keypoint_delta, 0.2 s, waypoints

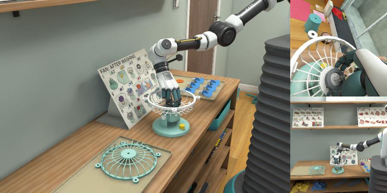R 103 500 1044, 0 100 0, 41 0 -91, 56, tips 15 11 125, 24 82 125, 6 82 125, -10 41 66, -21 39 59. Base. Camera 627, -1 41 91, 100 2 0

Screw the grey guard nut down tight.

R500500500504501490495501509t500505500i500495500m500495500r500500500l500500500 B500500500
